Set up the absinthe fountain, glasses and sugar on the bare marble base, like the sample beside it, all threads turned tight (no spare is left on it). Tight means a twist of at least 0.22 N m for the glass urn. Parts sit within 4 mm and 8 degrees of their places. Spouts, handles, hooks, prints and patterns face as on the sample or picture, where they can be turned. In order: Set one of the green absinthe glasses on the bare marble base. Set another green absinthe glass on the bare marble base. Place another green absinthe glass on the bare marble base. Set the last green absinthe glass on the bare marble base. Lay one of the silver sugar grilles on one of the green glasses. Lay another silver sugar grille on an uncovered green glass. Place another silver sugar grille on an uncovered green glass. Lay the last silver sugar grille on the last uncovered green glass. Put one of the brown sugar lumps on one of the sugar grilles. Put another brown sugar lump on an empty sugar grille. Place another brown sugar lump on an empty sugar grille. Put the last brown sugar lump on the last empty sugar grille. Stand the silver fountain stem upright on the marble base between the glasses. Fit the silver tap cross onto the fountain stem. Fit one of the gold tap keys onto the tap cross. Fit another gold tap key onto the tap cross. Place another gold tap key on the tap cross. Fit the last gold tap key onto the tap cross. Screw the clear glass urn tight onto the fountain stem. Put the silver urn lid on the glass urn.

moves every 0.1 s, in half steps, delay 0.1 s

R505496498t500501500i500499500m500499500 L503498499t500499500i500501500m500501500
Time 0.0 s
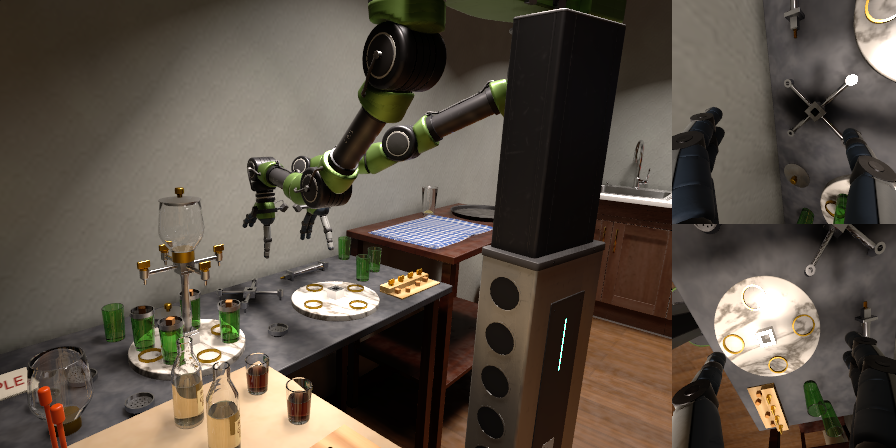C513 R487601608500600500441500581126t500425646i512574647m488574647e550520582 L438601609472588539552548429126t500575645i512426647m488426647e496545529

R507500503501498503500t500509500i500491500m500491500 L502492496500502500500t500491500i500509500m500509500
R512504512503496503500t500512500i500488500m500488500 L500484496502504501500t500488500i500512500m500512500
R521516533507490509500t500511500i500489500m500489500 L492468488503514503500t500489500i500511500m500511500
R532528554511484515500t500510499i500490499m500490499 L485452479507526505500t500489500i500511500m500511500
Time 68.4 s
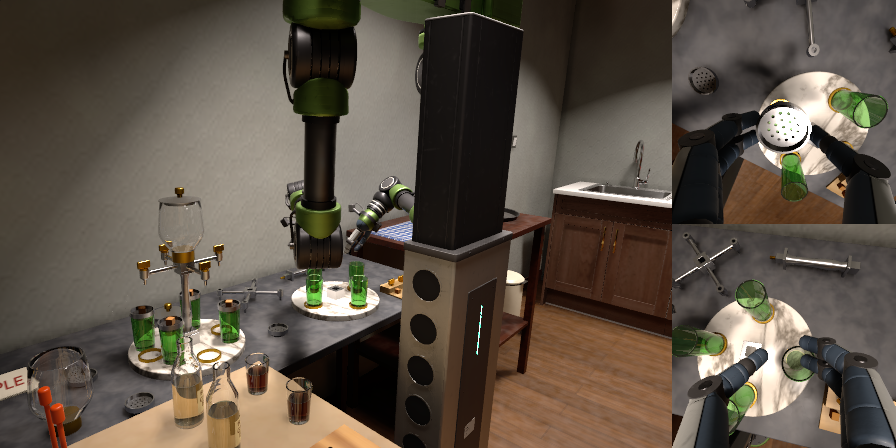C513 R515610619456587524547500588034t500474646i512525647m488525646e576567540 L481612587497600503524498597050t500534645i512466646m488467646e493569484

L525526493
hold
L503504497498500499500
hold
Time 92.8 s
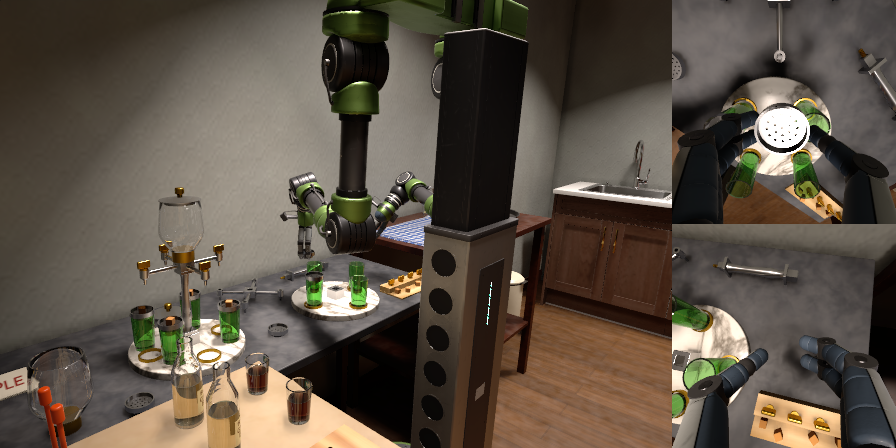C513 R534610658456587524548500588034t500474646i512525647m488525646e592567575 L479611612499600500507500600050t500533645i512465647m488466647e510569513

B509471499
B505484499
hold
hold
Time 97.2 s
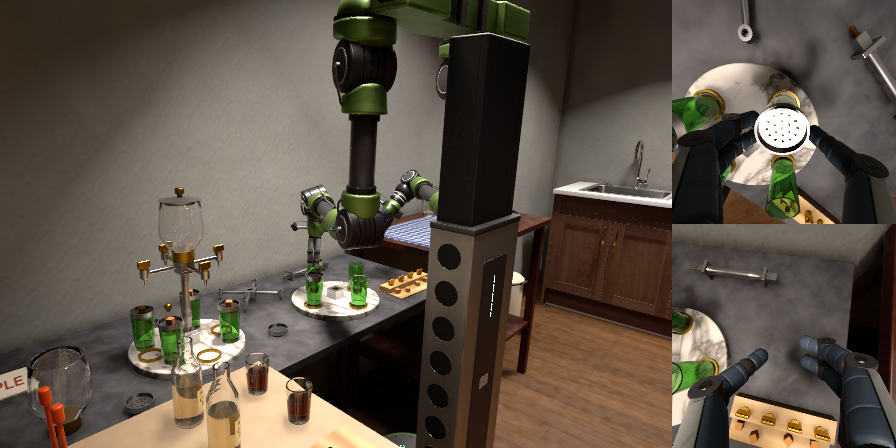C513 R539610667456587524548500588034t500474646i512525647m488525646e599567587 L485622622498600499506501600051t500533645i512465647m488465647e517569524

L501482498t500502500i500497500m500497500
L501464498t500503500i500496500m500496500
L501446498t500509500i500492500m500492500
L501424498t500515500i500487500m500487500
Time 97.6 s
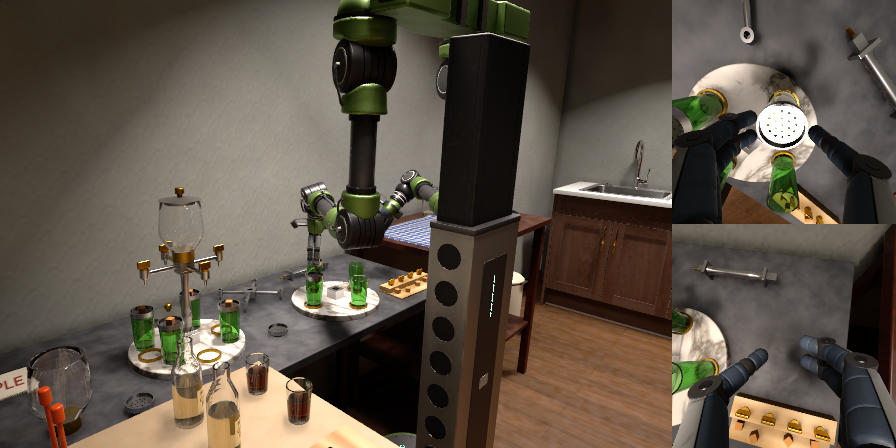C513 R539610667456587524548500588034t500474646i512525647m488525646e599567587 L485619622498600499506501600058t500537645i512462647m488462647e517569524

L501406498i500490500m500490500
L501392498
L497388497
L489392491500496500500m500499500
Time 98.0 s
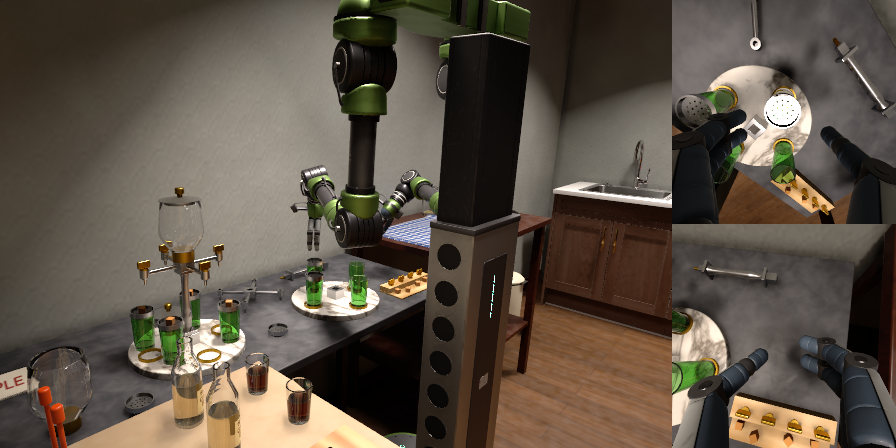C513 R539610667456587524548500588034t500474646i512525647m488525646e599567587 L485606622497600499506501600081t500550645i512451647m488452647e516569526

L474400485502492501500
L454412475504484502500
L437422465506478502500
L421432456505474504500
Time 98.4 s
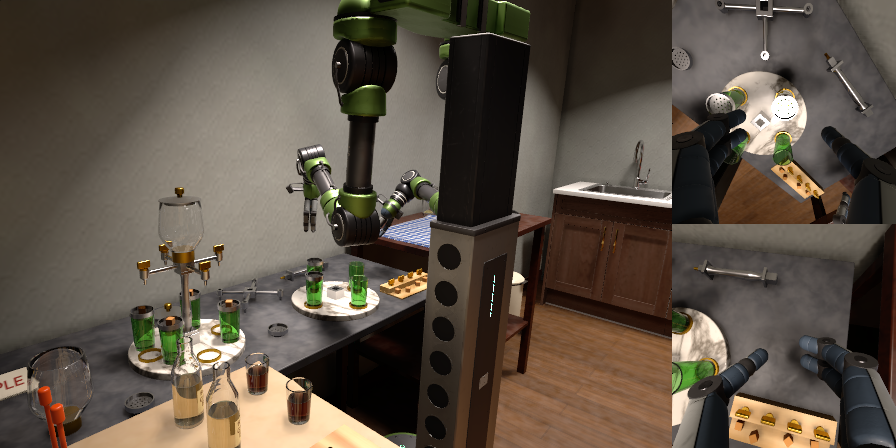C513 R539610667456587524548500588034t500474646i512525647m488525646e599567587 L480589619497600501501499600082t500551645i512451647m488451647e514569530

L412436451507470505500
L406436444507466505500
L405434437508464508500
L405430426508462508500
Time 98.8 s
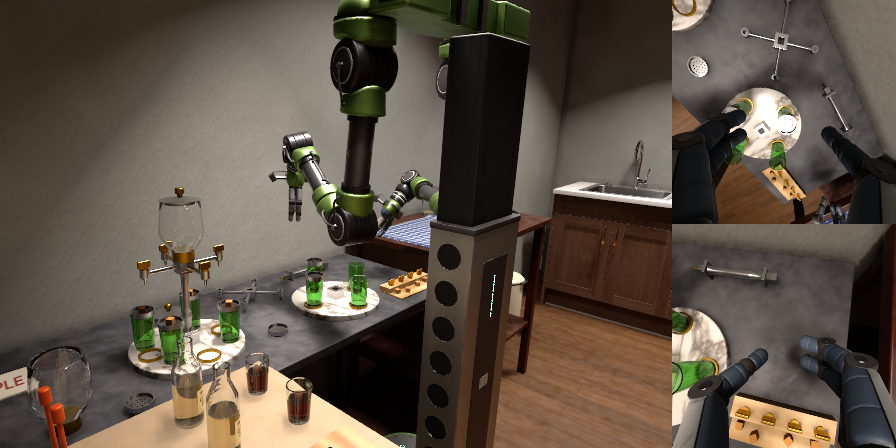C513 R539610667456587524548500588034t500474646i512525647m488525646e599567587 L468579613495600503487496599082t500551645i512451647m488451647e512569531

L404428417507460509500
L408426410507458509500
L409426406506458511500
L414428399506456511500
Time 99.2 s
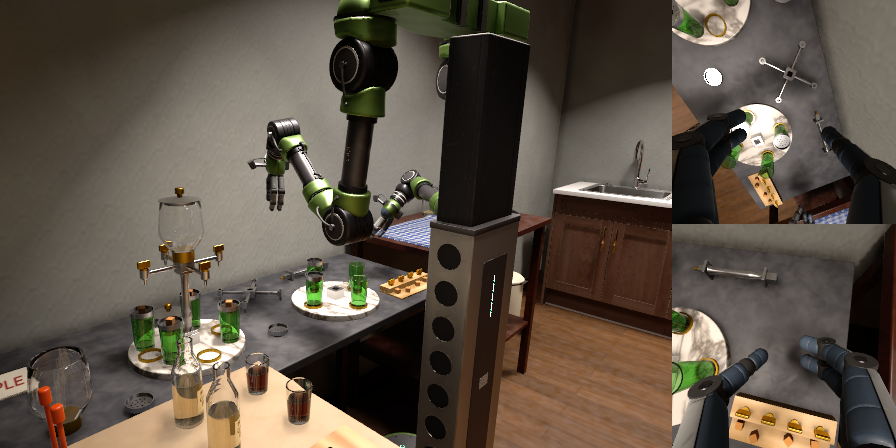C513 R539610667456587524548500588034t500474646i512525647m488525646e599567587 L450567599489599507463490592082t500551645i512451647m488451647e510569532

L418430395506454511500
L420436389505452509500
L424440386503450508500
L426446381501446507500
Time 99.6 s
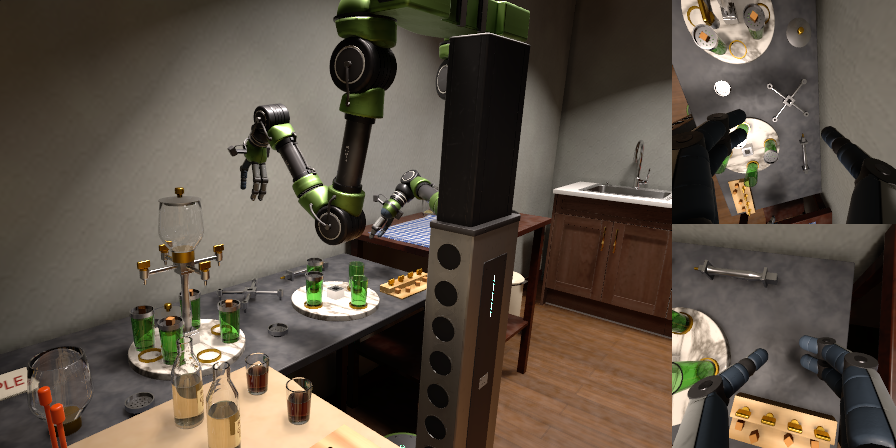C513 R539610667456587524548500588034t500474646i512525647m488525646e599567587 L436556583483598507442484580082t500551645i512451647m488451647e505568533

L427450379500444506500
L431454374498444506500
L434456373496444505500
L439456371495446507500
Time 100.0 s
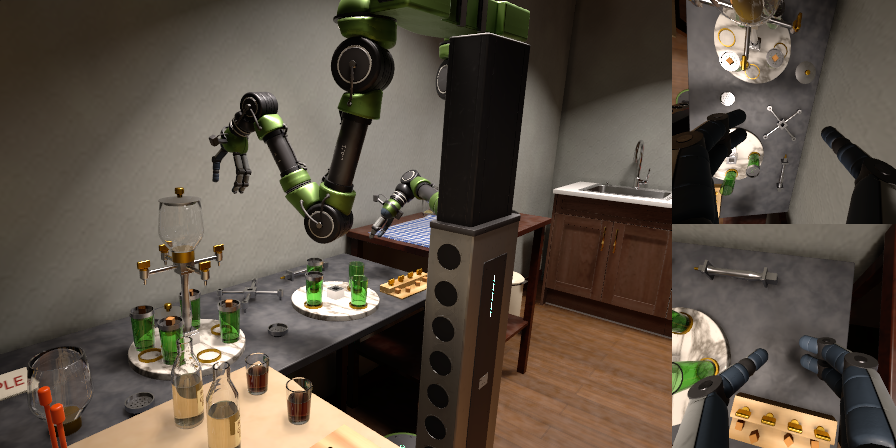C513 R539610667456587524548500588034t500474646i512525647m488525646e599567587 L426549566479598502424482562082t500551645i512451647m488451647e498567533

L444456369492446510500
L454458366492448510500
L462460363491448511500
L474468359490448509500
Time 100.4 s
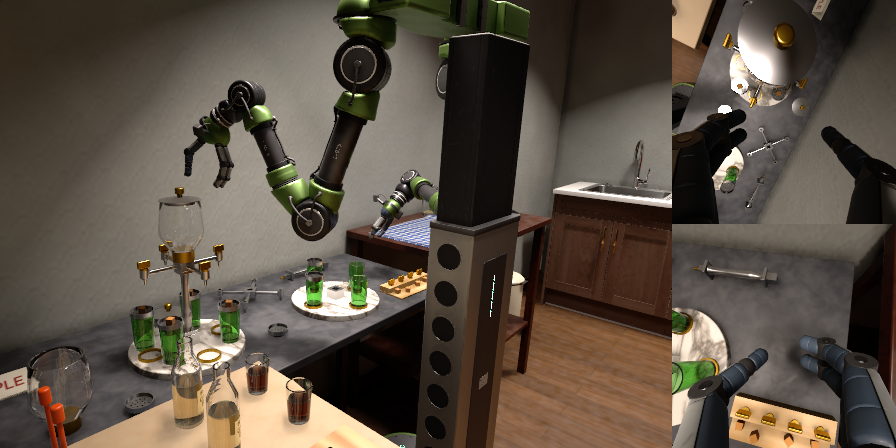C513 R539610667456587524548500588034t500474646i512525647m488525646e599567587 L415541542475597492408479534082t500551645i512451647m488451647e489565532

L484478355491450507500
L497494356491452505500
L505512357491456501500
L513536365492464494500
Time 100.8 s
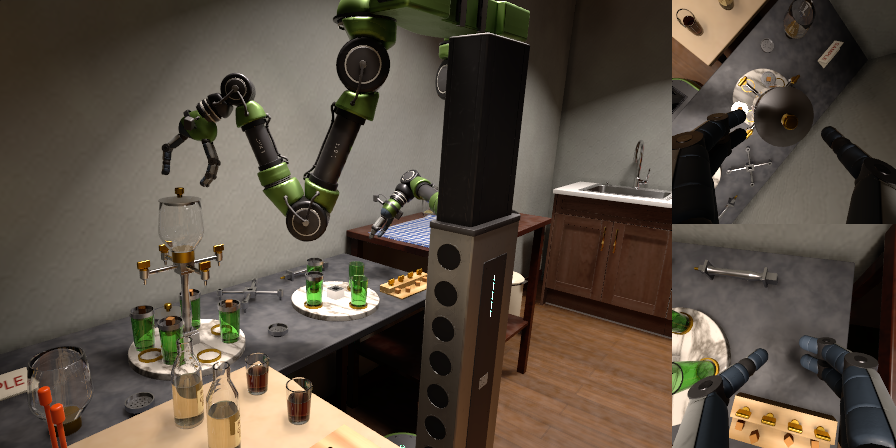C513 R539610667456587524548500588034t500474646i512525647m488525646e599567587 L412538522475595482403477512082t500551645i512451647m488451647e485564527

L516560372492470488500
L515584385494480482500
L513598395496486479500
L511612405498492478500
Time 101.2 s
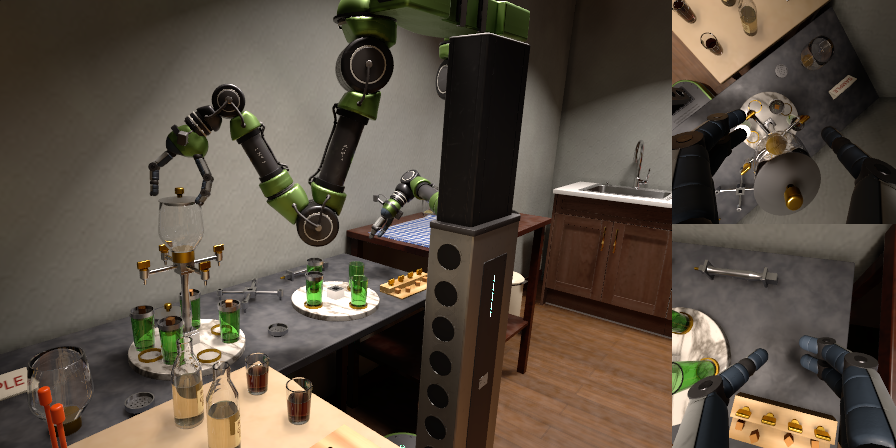C513 R539610667456587524548500588034t500474646i512525647m488525646e599567587 L414546501484595475402482495082t500551645i512451647m488451647e491566522

L510620413501496477500
L508626419503498477500
L505630426506498481500
L500632431509498484500
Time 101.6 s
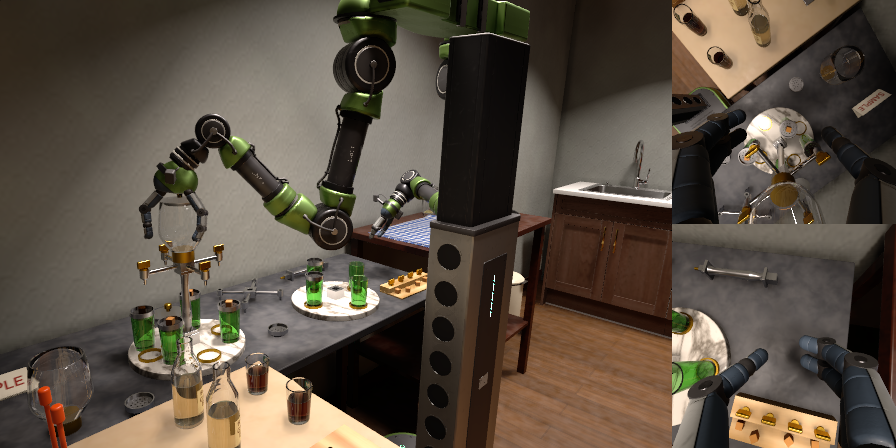C513 R539610667456587524548500588034t500474646i512525647m488525646e599567587 L415567485499597475400497492082t500551645i512451647m488451647e498567520

L495636435511496489500
L489636439514494493500
L483634443516492498500
L475630446517490501500
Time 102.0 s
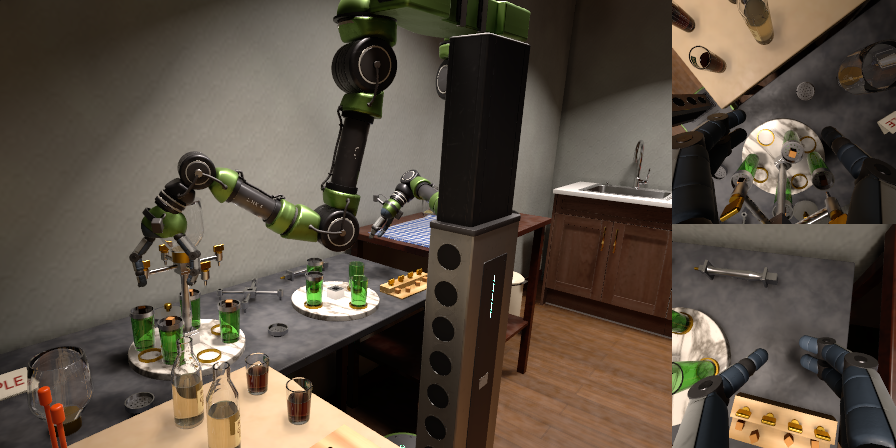C513 R539610667456587524548500588034t500474646i512525647m488525646e599567587 L415587476506598480401504490082t500551645i512451647m488451647e501568519

L469624450516488504500
L463616452517486507500
L462610456515484511500
L461602458514482512500
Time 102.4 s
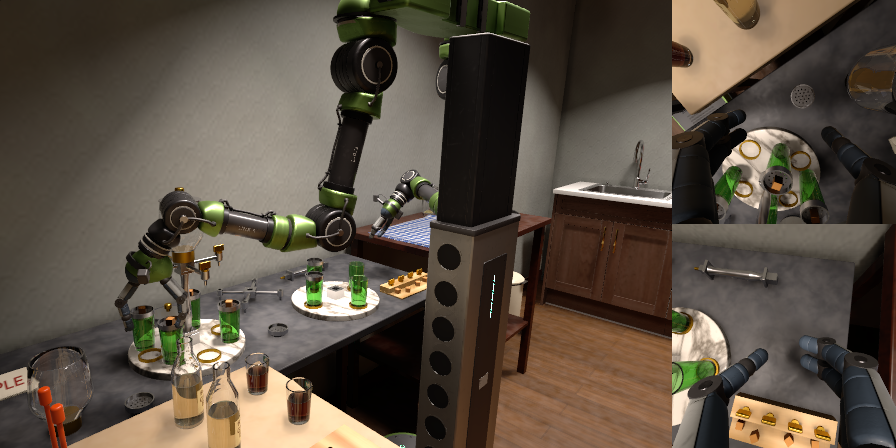C513 R539610667456587524548500588034t500474646i512525647m488525646e599567587 L409610467506599491402505483082t500551645i512451647m488451647e498567516

L465600464512482512500
L470598473510486508500
L480598481506490507500
L488592488
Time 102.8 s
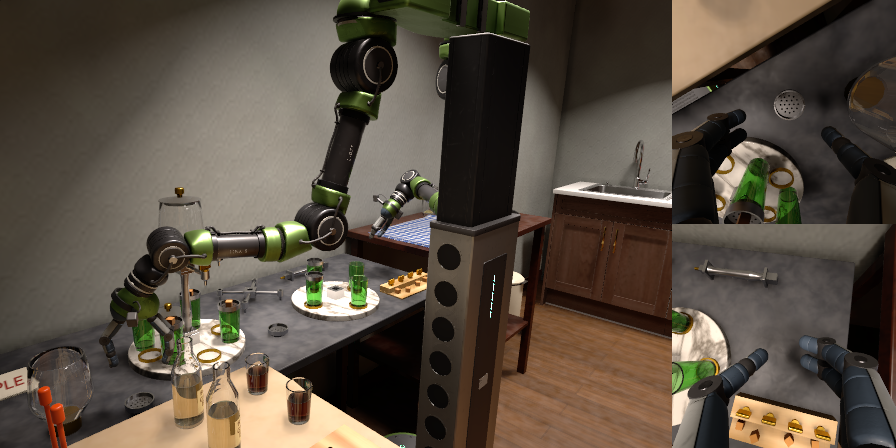C513 R539610667456587524548500588034t500474646i512525647m488525646e599567587 L403626462502600499403501474082t500551645i512451647m488451647e493565512

L496584494501496503500
L501564498
L504544502
L504524502499500502500
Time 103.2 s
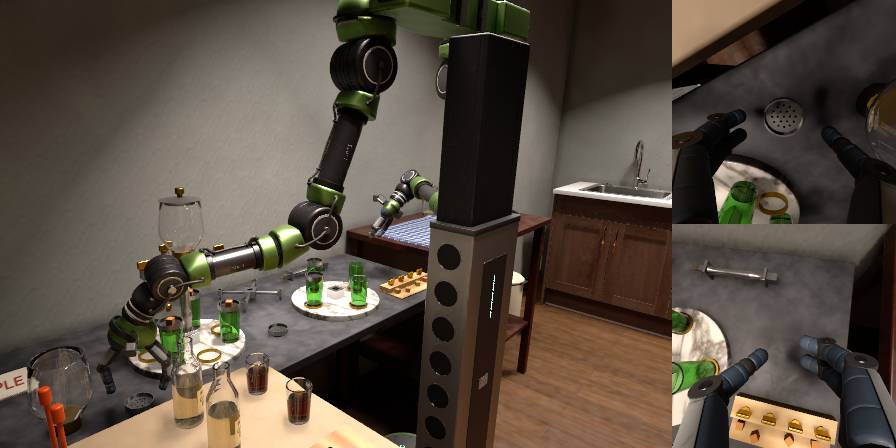C513 R539610667456587524548500588034t500474646i512525647m488525646e599567587 L402639460501600500404501472082t500551645i512451647m488451647e490564510

hold
hold
hold
hold
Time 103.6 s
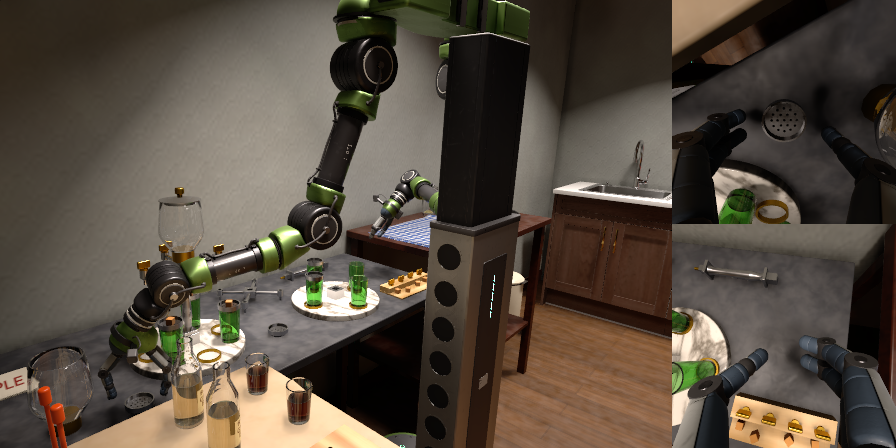C513 R539610667456587524548500588034t500474646i512525647m488525646e599567587 L402642461500600500404500472082t500551645i512451647m488451647e490564509

hold
hold
hold
hold
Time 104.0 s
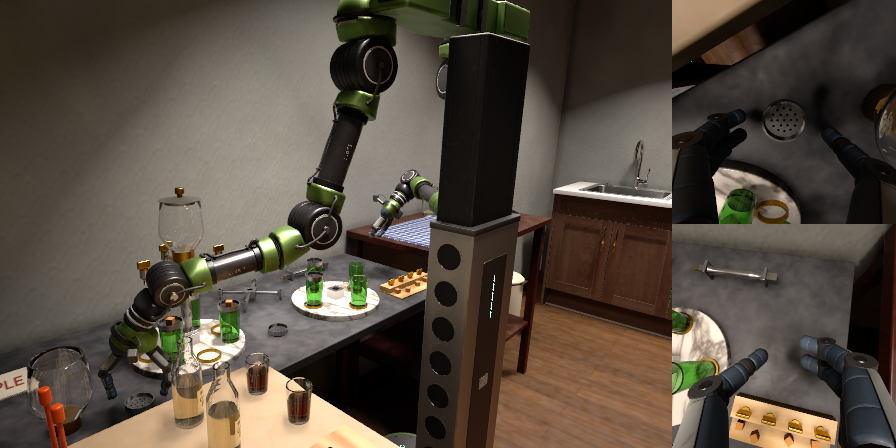C513 R539610667456587524548500588034t500474646i512525647m488525646e599567587 L402642461500600500404500472082t500551645i512451647m488451647e490564509

L502504501t500494501i500504500m500505500
L501512503
L501522503t500495500i500504500
L501530503t500496500i500505500m500505500
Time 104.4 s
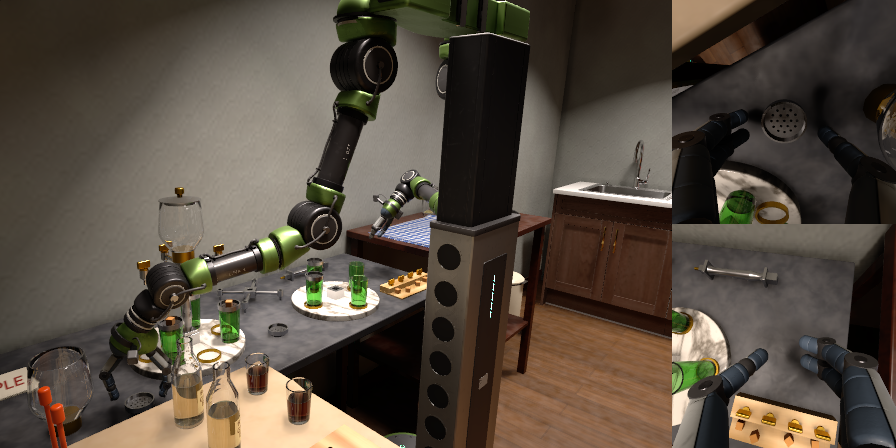C513 R539610667456587524548500588034t500474646i512525647m488525646e599567587 L402643461500600500404500472074t500546646i512454647m488455647e490564509

L501528503t500496500m500505500
L502524501t500495500i500505500m500505500
Lt500495500i500505500m500505500
Lt500495500i500505500m500505500
